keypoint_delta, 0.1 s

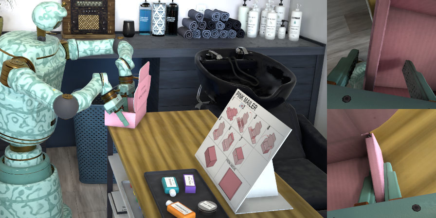R -132 718 1931, 56 82 -12, -19 -1 -98, 9. L -136 718 2130, 11 99 -11, -23 -8 -97, 70. Base. Camera 741, 1 32 95, 100 -4 0

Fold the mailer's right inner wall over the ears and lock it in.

R501508500508499524497498473 L496501505511506539496495483 B500500500
